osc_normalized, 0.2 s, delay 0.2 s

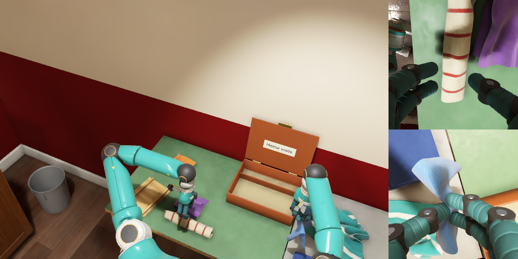R 597 -127 233, 0 -1 -100, -10 100 -1, 0, tips 0 -12 143, 12 0 145, -12 2 144. L 371 246 120, 2 0 -100, 94 35 1, 33, tips 0 25 145, 12 -25 146, -12 -25 146. Base. Camera -217 -384 1336, 53 53 -66, 71 -70 0

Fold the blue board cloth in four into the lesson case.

[0.002, -0.003, 0.000, 0.000, 0.000, 0.000, 0.99, 0.000, 0.000, 0.000, 0.000, 0.000, 0.000, 0.000, 0.000, 0.000, 0.000, 0.000, 0.000, 0.000, 0.000, 0.000, 0.48, 0.000, 0.000, 0.000, 0.000, 0.000, 0.000, 0.000, 0.000, 0.000, 0.000, 0.000, 0.000]
